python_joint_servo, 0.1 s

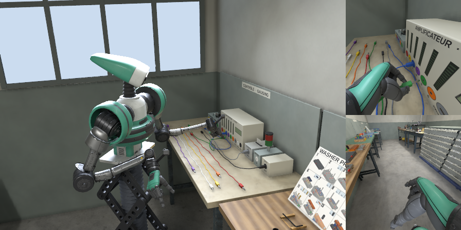R joints -29 18 -36 140 -56 -100 129, 277 -196 91, 60 0 -80, -1 -100 -1, 72, tips 15 -12 123, 15 106 124, 6 43 74, -10 40 66, -22 39 60. L joints -6 25 32 93 -18 -74 112, 338 680 57, 48 33 -81, 57 -82 0, 2, tips 17 -34 124, 16 -57 126, 7 -45 62, -10 -43 56, -22 -42 51. Torso joints 363. Base. Camera 753 -1244 850, -36 88 -30, 93 37 -5
right.servo_j([-0.501, 0.306, -0.626, 2.444, -0.973, -1.743, 2.252])
right.gripper.move(0.072)
right.move_thumb(0.015, -0.012, 0.123)
right.move_index(0.015, 0.106, 0.124)
right.move_middle(0.006, 0.043, 0.074)
right.move_ring(-0.010, 0.040, 0.066)
right.move_little(-0.022, 0.039, 0.060)
left.servo_j([-0.098, 0.434, 0.566, 1.628, -0.307, -1.290, 1.948])
left.gripper.move(0.002)
left.move_thumb(0.017, -0.034, 0.124)
left.move_index(0.016, -0.057, 0.126)
left.move_middle(0.007, -0.045, 0.062)
left.move_ring(-0.010, -0.043, 0.056)
left.move_little(-0.022, -0.042, 0.051)
torso.move(0.363)
base.move(0.000, 0.000, 0.000)

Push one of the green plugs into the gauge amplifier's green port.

right.gripper.move(0.071)
right.move_index(0.016, 0.106, 0.124)
right.move_little(-0.021, 0.039, 0.060)
left.servo_j([-0.108, 0.444, 0.569, 1.628, -0.278, -1.260, 1.917])
left.gripper.move(0.000)
left.move_thumb(0.018, -0.057, 0.115)
left.move_index(0.021, -0.032, 0.114)
left.move_little(-0.021, -0.041, 0.051)
